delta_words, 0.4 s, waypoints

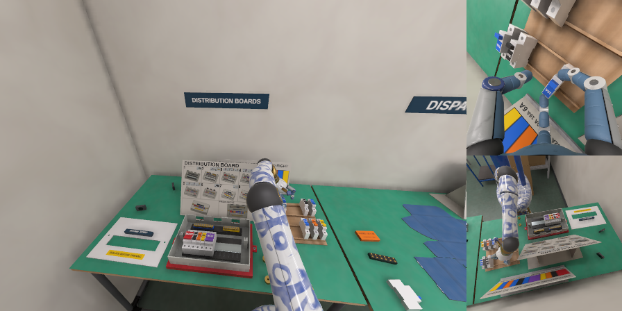R 284 631 599, 54 84 -3, -84 54 7, 50, tips 0 -31 146, 30 17 146, -30 17 147. Base. Camera 720, 0 51 86, 100 0 0

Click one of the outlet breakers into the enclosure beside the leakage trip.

R up 7 close 23t500506498i488494497m512493496 B500500500
